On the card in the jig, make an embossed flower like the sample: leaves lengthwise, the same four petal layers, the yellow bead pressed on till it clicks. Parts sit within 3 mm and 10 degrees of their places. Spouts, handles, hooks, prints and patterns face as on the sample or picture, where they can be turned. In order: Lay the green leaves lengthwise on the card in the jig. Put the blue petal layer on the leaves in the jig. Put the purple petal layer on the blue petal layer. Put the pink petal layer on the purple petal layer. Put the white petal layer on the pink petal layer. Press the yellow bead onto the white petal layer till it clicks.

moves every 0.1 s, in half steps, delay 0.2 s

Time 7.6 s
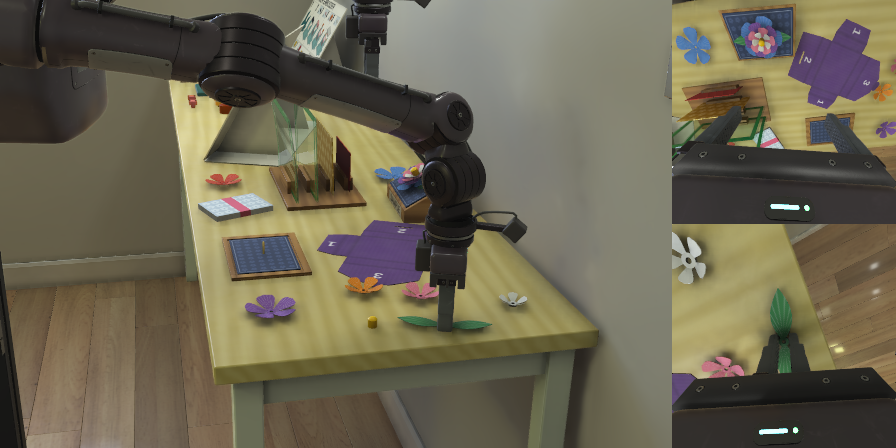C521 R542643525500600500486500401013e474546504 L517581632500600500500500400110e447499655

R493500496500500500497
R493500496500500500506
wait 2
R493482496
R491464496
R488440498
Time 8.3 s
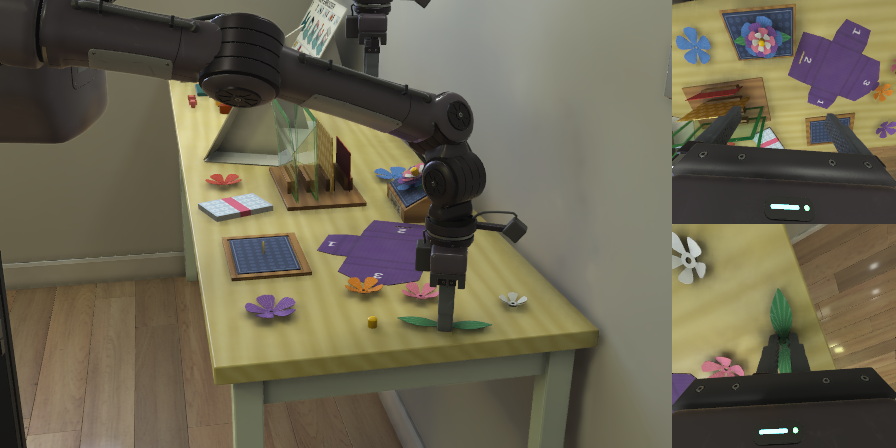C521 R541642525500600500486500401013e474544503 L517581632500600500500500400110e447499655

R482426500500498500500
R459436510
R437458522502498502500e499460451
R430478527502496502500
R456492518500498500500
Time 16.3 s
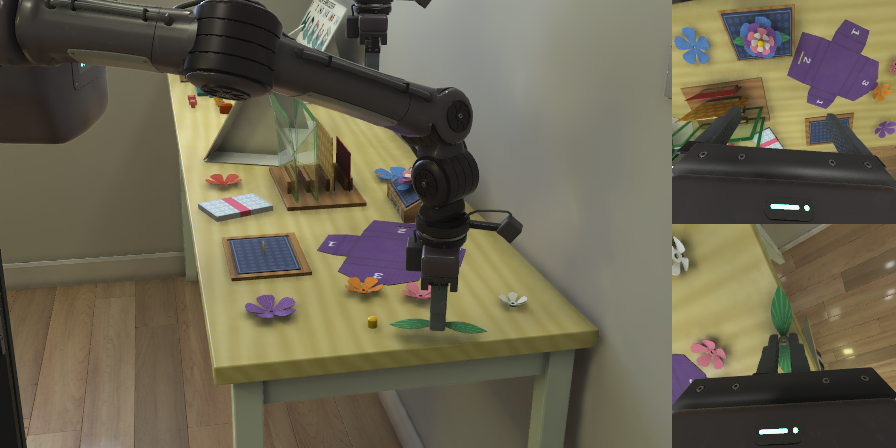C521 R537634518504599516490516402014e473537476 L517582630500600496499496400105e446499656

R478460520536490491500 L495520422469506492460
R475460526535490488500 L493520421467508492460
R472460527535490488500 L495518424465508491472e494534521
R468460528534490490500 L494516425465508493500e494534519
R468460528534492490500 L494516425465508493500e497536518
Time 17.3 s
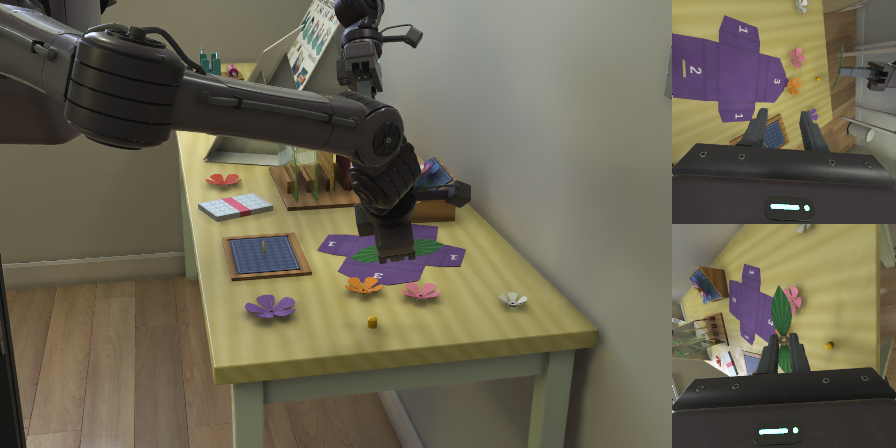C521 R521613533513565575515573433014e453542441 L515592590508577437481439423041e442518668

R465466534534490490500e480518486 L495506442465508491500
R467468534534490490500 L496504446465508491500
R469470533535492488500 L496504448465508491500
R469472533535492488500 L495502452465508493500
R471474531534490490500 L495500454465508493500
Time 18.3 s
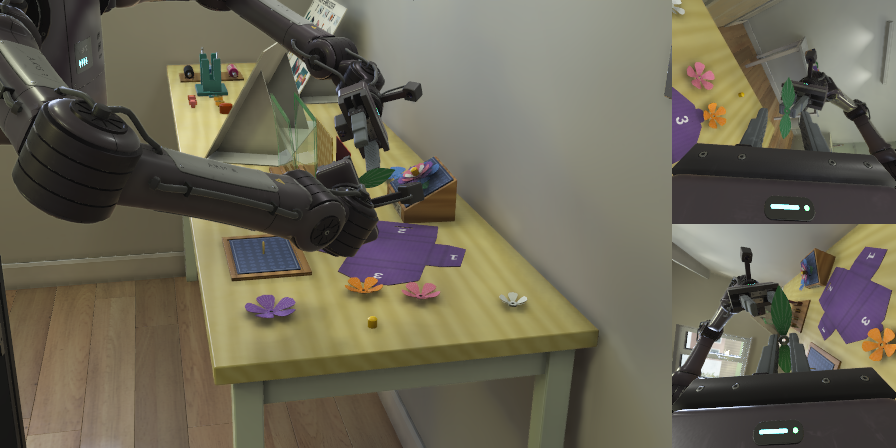C521 R507599551504506600538592493014e445558439 L514593564503523403461411478041e446541666

R493492513517496495500 L495496483482504497500
R496494507509498498500 L495496493491502496500
hold
L498498500
hold
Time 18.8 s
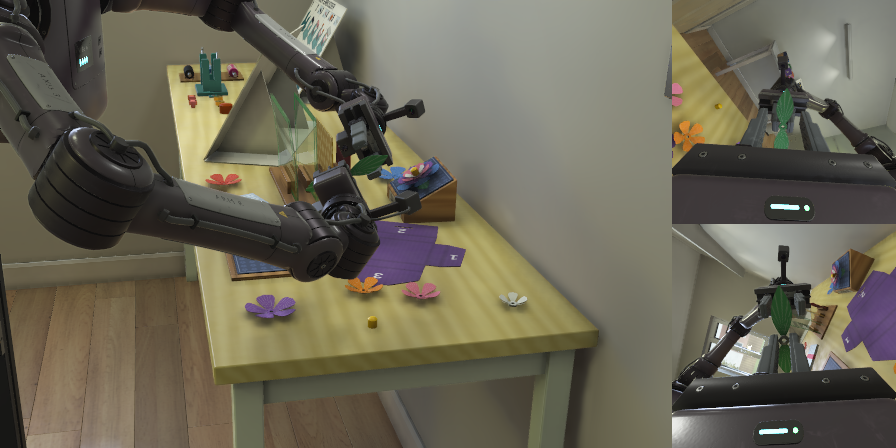C521 R506597554500491600542590508014e445564443 L514593560500509400457410492041e448548663

hold
hold
R500500500
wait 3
L496500489500500500497
L496500481500500500496
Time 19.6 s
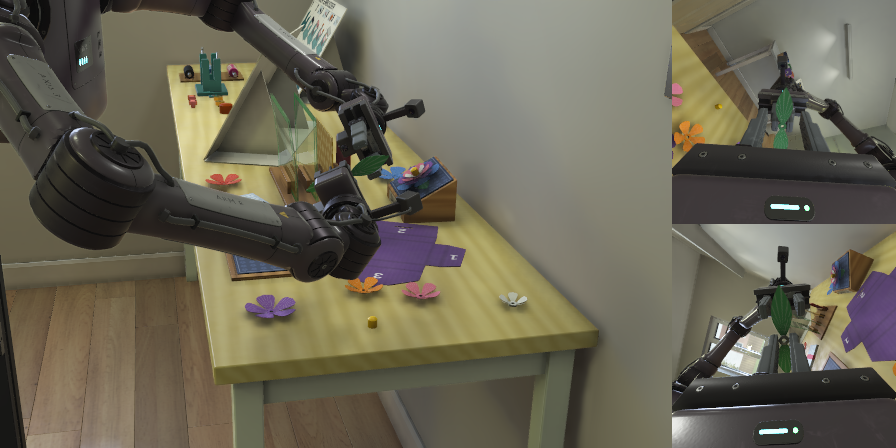C521 R506597554500491600542590508014e445564443 L514593560500509400457410492041e448548663

R498498500 L497500475
L499500475
L498500479500500500497
L497500485
hold
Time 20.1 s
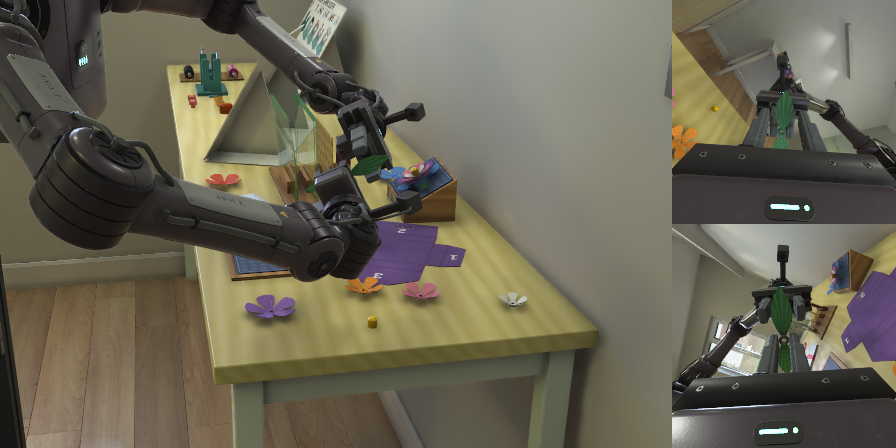C521 R507597554500491600542590508014e445564443 L514593554500509400458410492035e450549661

hold
L498498500500500500497
L498498500500500500496
hold
L498498500500500500497
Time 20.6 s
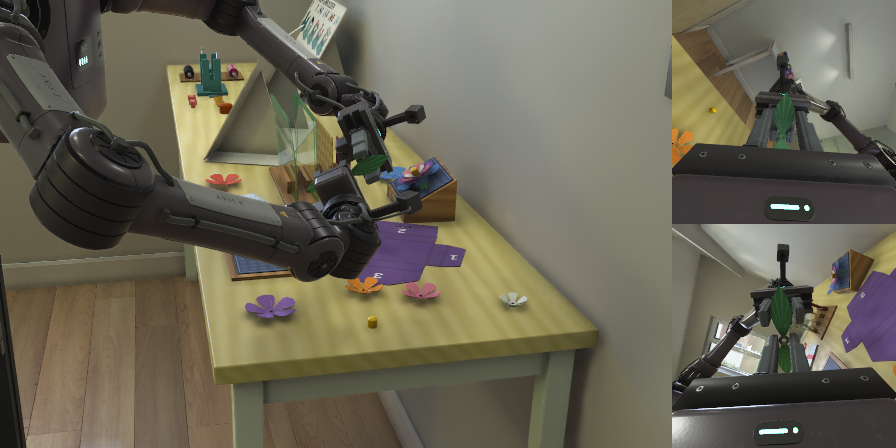C521 R506597554500491600542590508014e445564443 L514593553500509400458410492031e451549660

hold
L498498500500500500497
hold
L496498499500500500497
hold
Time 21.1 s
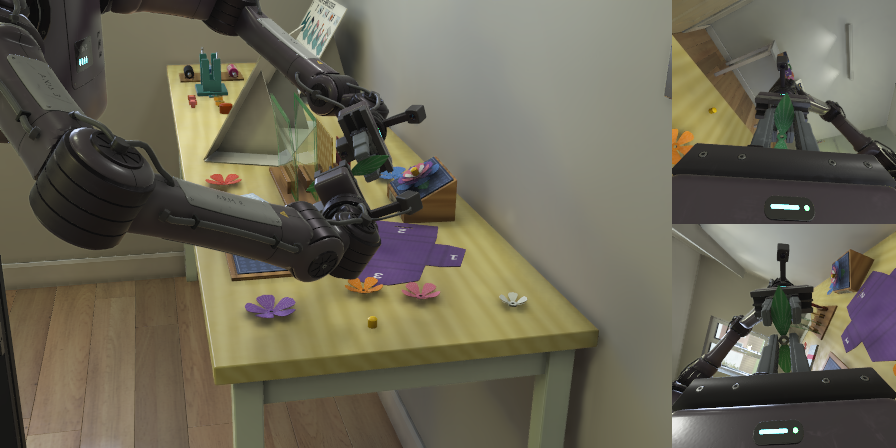C521 R506597554500491600542590508014e445564443 L514593553500509400458410492025e451549660

L496498499500500500497
hold
hold
hold
hold
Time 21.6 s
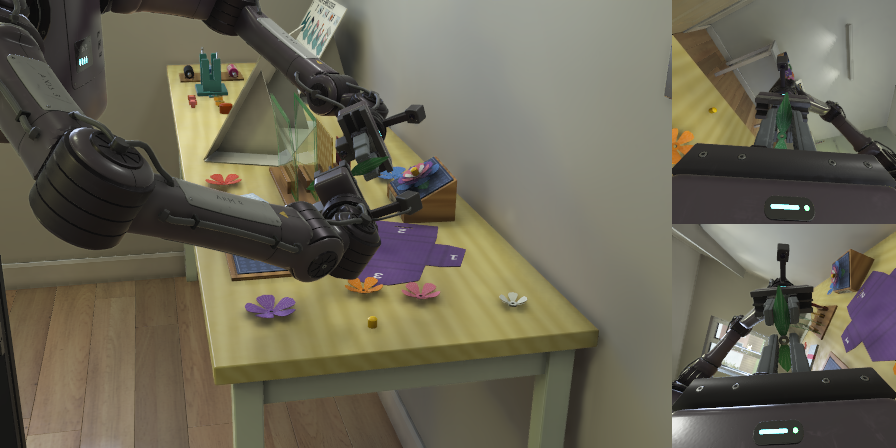C521 R506597554500491600542590508014e445564443 L514593553500509400458410492019e450549661

R500498500500500500512
hold
hold
R498498502 L498500500500500500503
hold
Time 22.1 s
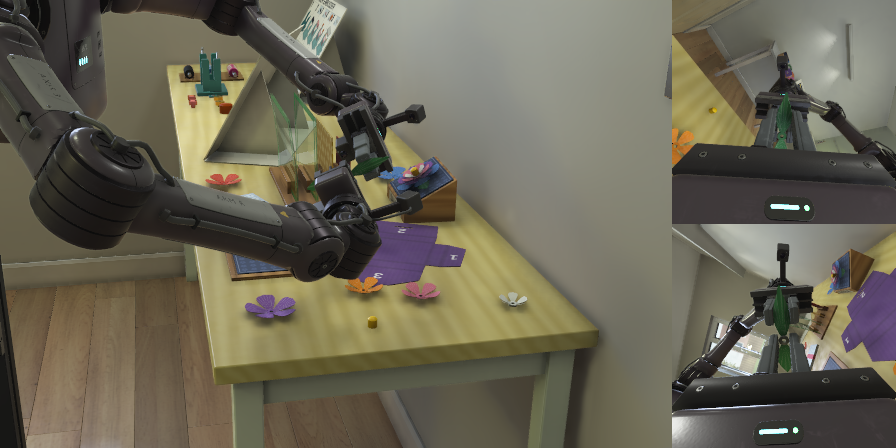C521 R507597554500491600542590508026e446564443 L514593553500509400458410492019e450549661

hold
hold
L496498499500500500497
hold
L498498502
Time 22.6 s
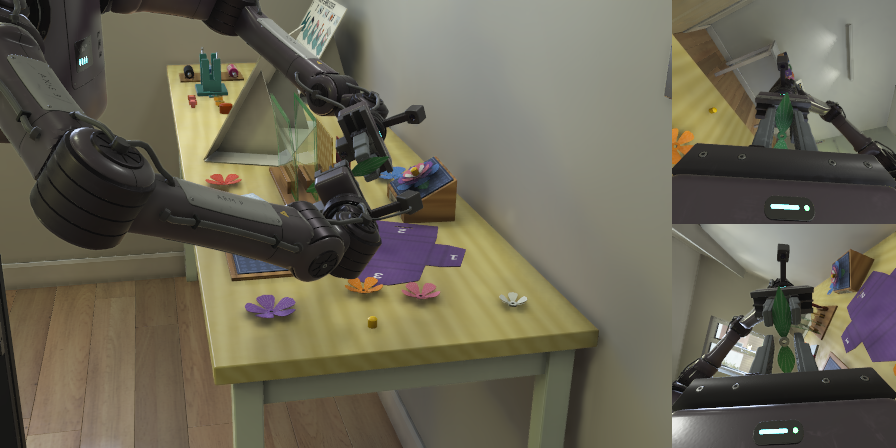C521 R507597554500491600542590508026e446564443 L514593553500509400458410492022e450549660

L500498502500500498496
hold
L498498500500500500500
hold
hold
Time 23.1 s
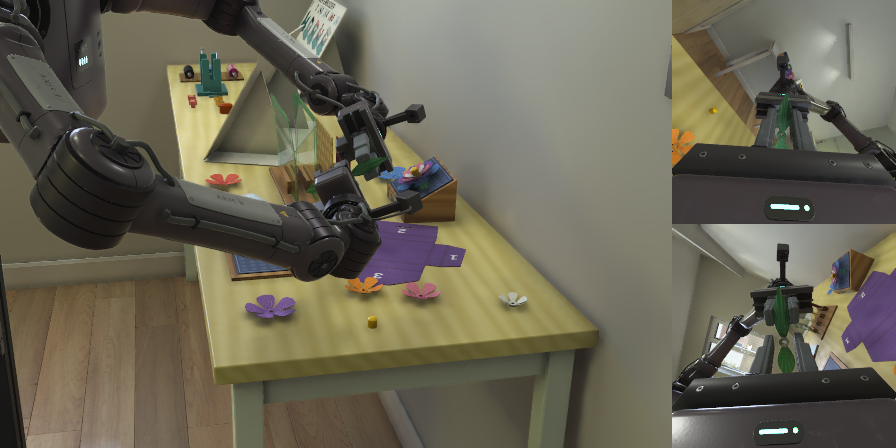C521 R506597554500491600542590508026e446564443 L514593553500509400458410492019e450549661

L496500499500500500503
R498500489498500500500 L495500505502502498500
R498502471496500499500 L493500513507504495500
R498506459488500500500 L490502520516508493500
R497510453476500499500 L482508521525512489497
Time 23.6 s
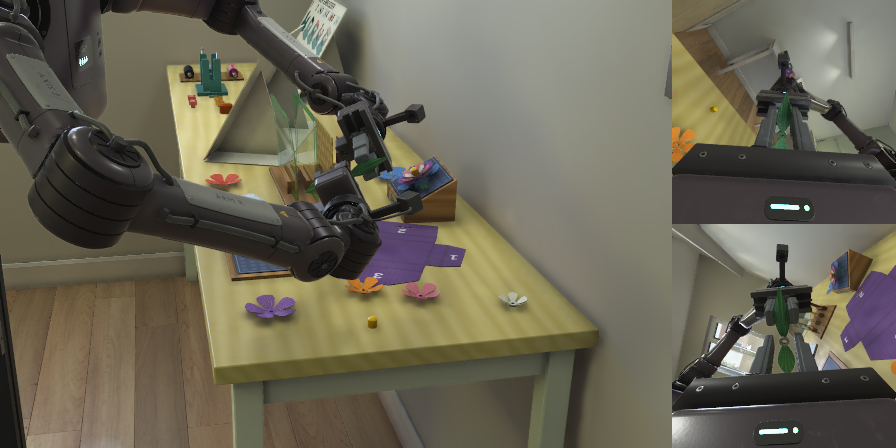C521 R507597551500493600542590507026e445563442 L513593555499511401456411490022e450548661

R495512450465498499500 L475510522529516485500
R495514450462498499500 L471512523529518485500
R496514448462500499500e498440479 L469514522529518485500e511442494
R496514448464500499500 L465518522532516484500
R496514446464498499500 L463518521532516484500
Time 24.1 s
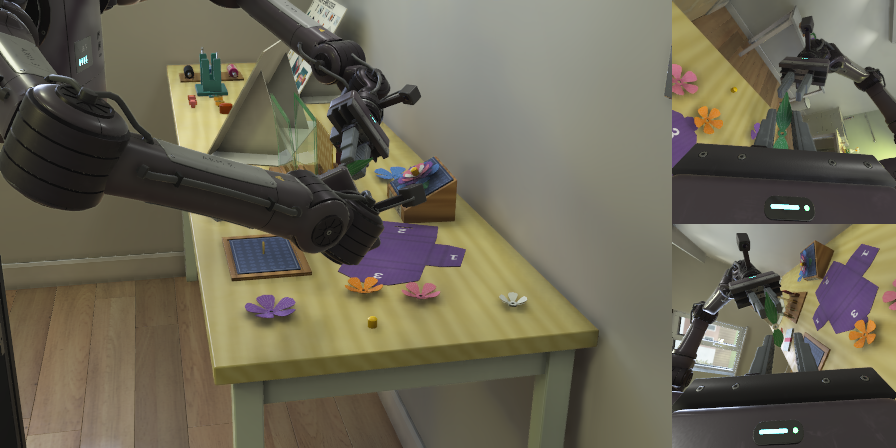C521 R506601538500523597543588479026e442549434 L507597561488537408443421476019e451534662

R494514446464498499500 L461520521531516486500
R494514446464500499500 L459522521529518485503e504466493
R495514444462500499500 L455524520529518485500e504474491
R495514442461498501500 L456526518531516486500e503484494
R495512442461498501500 L458528518532516484500e506484491
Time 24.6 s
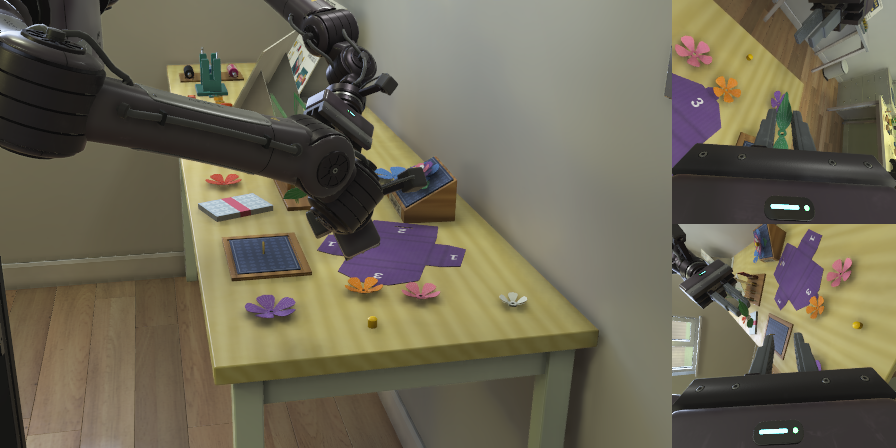C521 R505606520500558581544573448026e439537430 L495604567482567428426442465022e451522661

R493514442464500499500 L458530518530518483497e508486489
R493514440464500499500 L458530518529516485500e511490486
R494514438462498499500 L458532516531516486496e516490483
R493512440462498499500 L460534515531516486509e521484474
R492514437463500501500 L464536515529516485500
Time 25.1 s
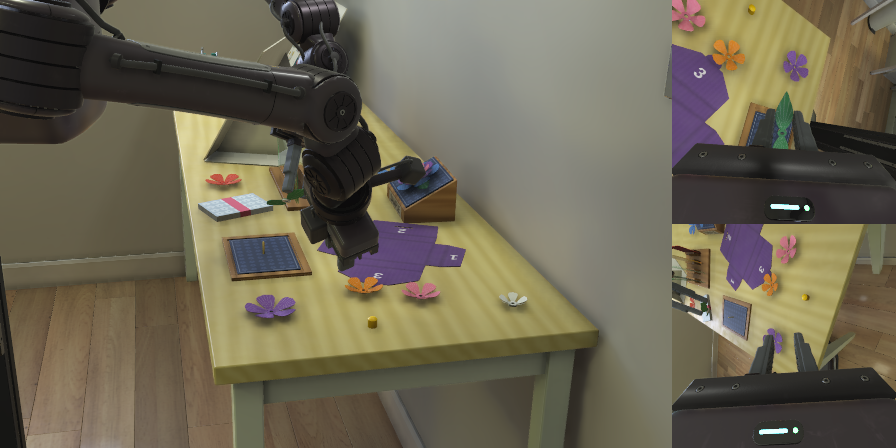C521 R504610503500583555545550426026e439530430 L484613572484587454414465464019e452519659

R492512435464500499500e512476511 L468536516529516485500e527498469
R492512435462498499500 L471538515531518486500e534508464
R490510437462498499500 L473540513531518486500
R490512435464500499500 L479542512530516483500
R491510433464500499500 L484542511530516483500
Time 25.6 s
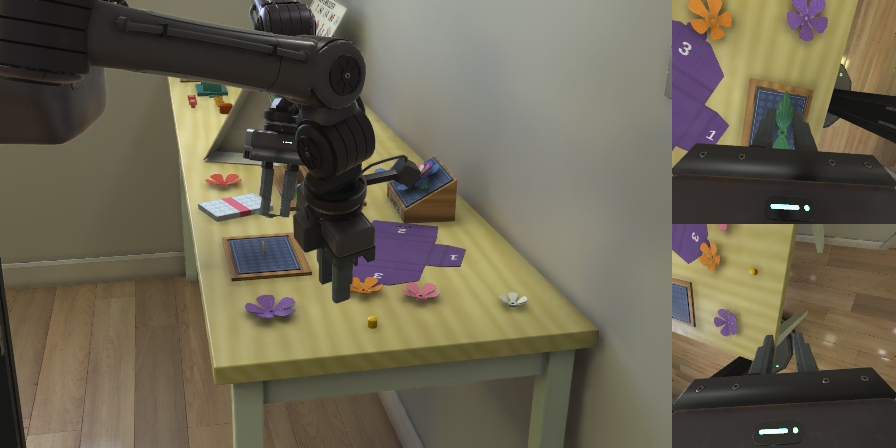C521 R502613487500597526546523414026e441524431 L477623575491598480405485471022e460518650

R491508441467500500500 L488538508525514489500
R494506458476500499500 L493534507516508493500e523526464
R495504475484500501500 L495524505507504495500e513532486
L497510504e505518495
Le501504496
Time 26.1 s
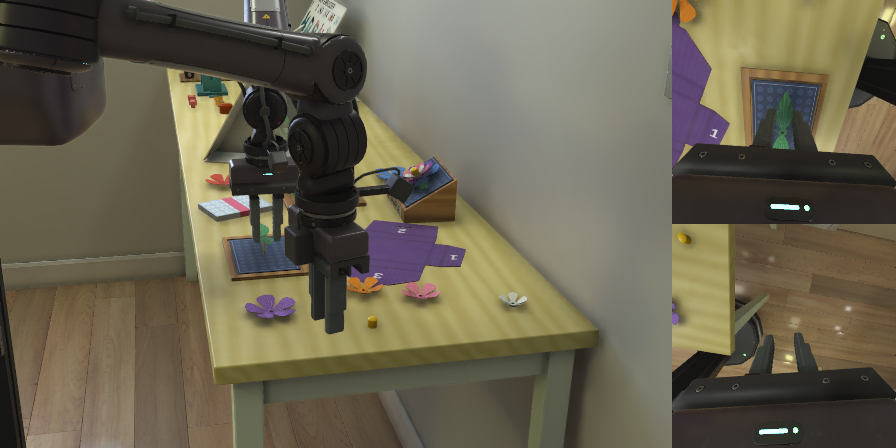C521 R501616472500600501546500411026e443522433 L474633577500600500402500480022e468522639

hold
hold
hold
hold
R497498504 L499500504
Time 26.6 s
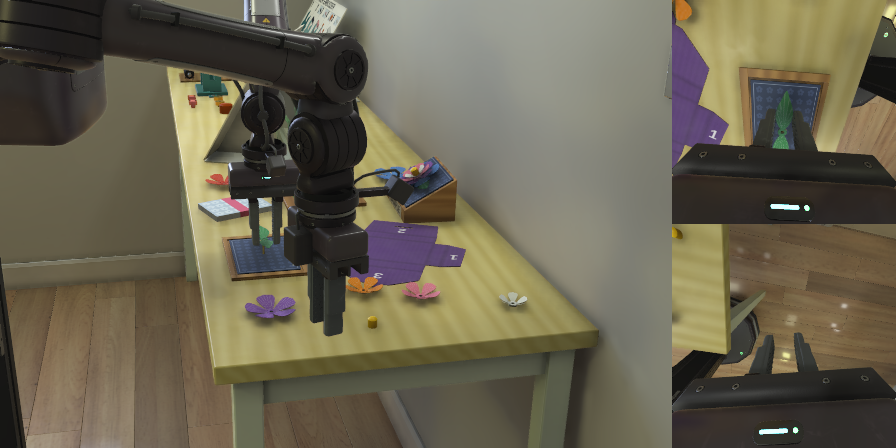C521 R501616472500600500546500411026e443522433 L474633577500600500402500480022e468522639

R497498504
L499498504
hold
hold
L495500505502500500500
L493502507
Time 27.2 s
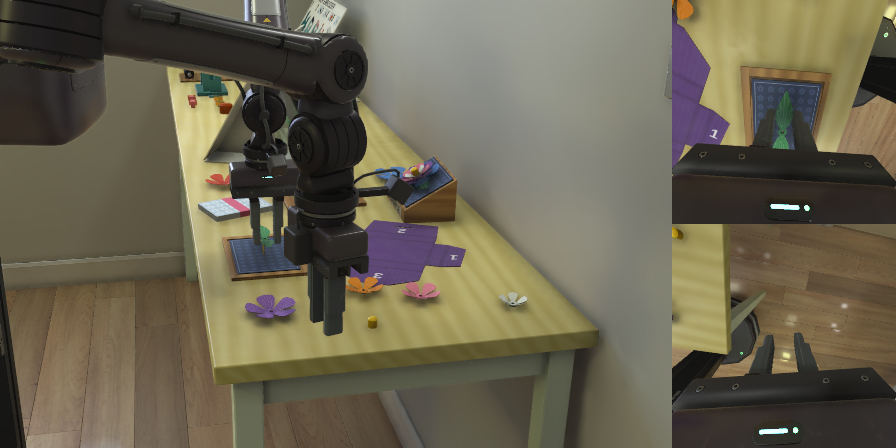C521 R500616472500600500546500411026e443522433 L475633578500600499402500480022e467522639

L495506503
L498510502
L498510502
L498510502
L498510502
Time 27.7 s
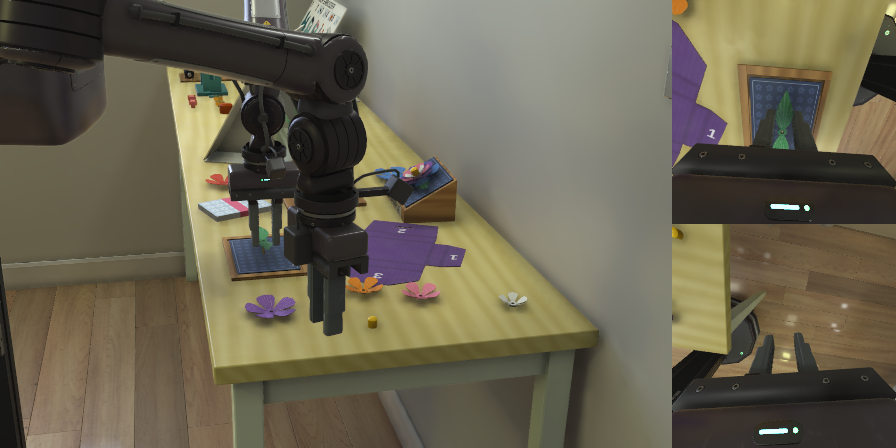C521 R500616472500600500546500411026e443522433 L474635578500600500402500480022e468523639

L498512502
L498512502
L500512502
L500510500
L498510500e502516500
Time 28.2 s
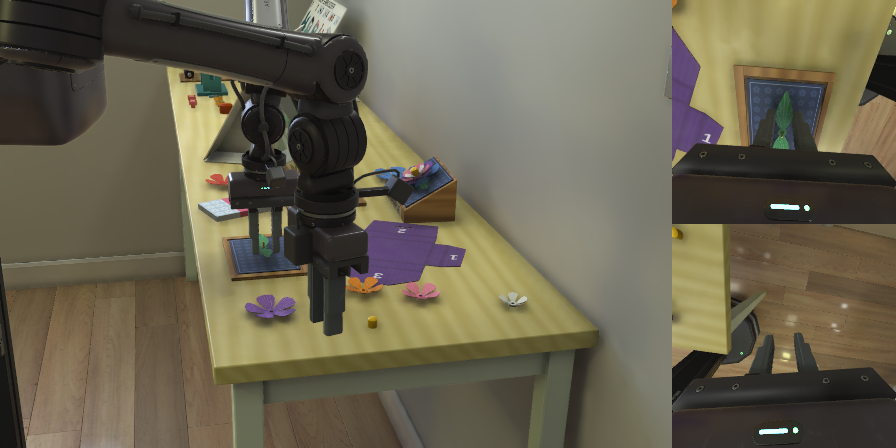C521 R500616472500600500546500411026e443522433 L474638578500600500402500480022e468525638

L498506502e499518506
Le500508502
hold
hold
L498500502500498498516
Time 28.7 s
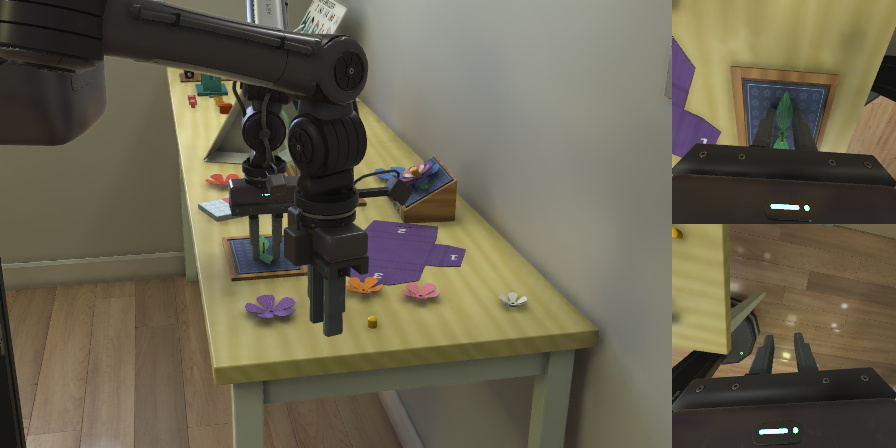C521 R500616472500600500546500411026e443522433 L474640578500600500402500480022e468528638

hold
L498498502500500500500
hold
hold
hold
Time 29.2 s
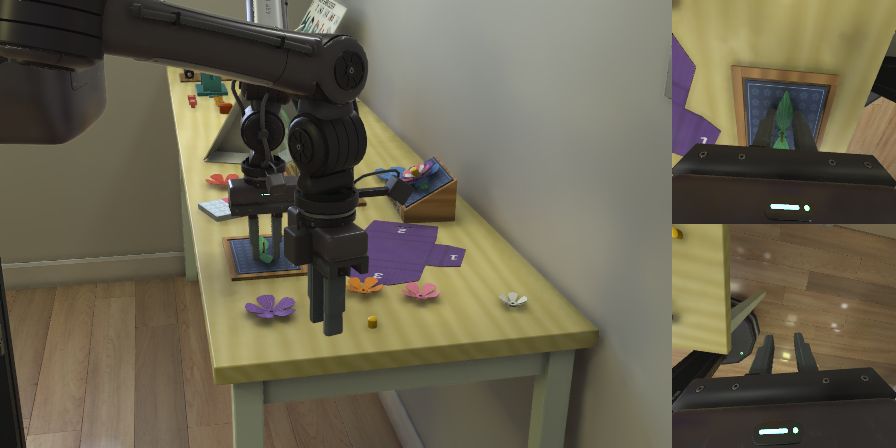C521 R500616472500600500546500411026e443522433 L474640578500600500402500479026e469528638

L498496502
L498480502
L500460502
L503438505
L510430512
